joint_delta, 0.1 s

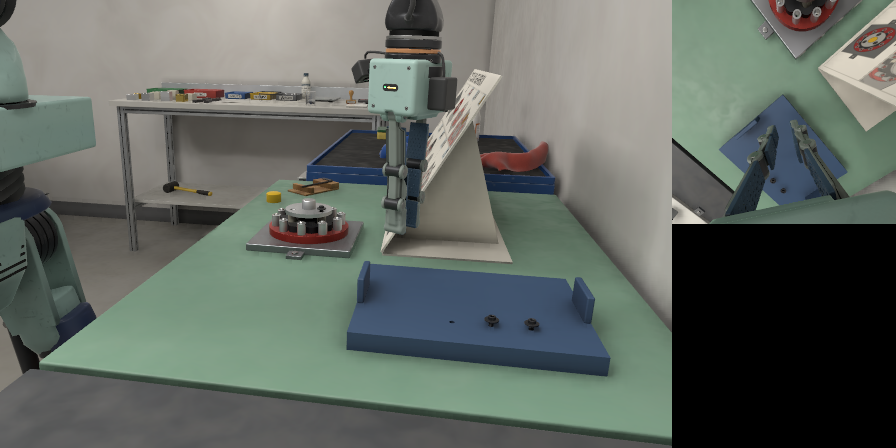R joints -10 48 -16 83 16 51 15, 603 -3 952, -1 0 -100, 44 90 0, 23. Torso joints 437. Base. Camera 623 -681 1137, -14 95 -29, 99 15 2

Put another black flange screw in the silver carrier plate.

R552548502402498544472500
